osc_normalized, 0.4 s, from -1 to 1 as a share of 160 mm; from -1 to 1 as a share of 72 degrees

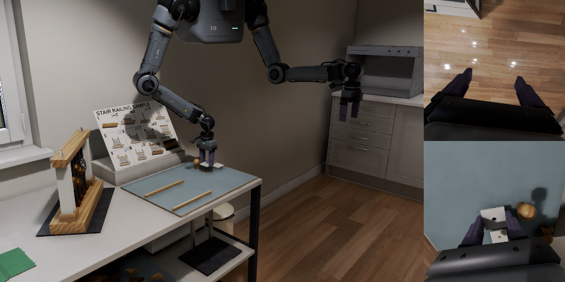R 36 -62 61, 0 0 -100, -99 -11 0, 47. L 550 331 326, 0 0 -100, 0 100 0, 94. Camera 1301 -1176 698, -71 64 -30, 67 74 0

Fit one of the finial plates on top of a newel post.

[0.040, -0.378, 0.371, 0.003, 0.000, 0.057, 0.24, 0.000, 0.000, 0.000, 0.000, 0.000, 0.000, -1.00]
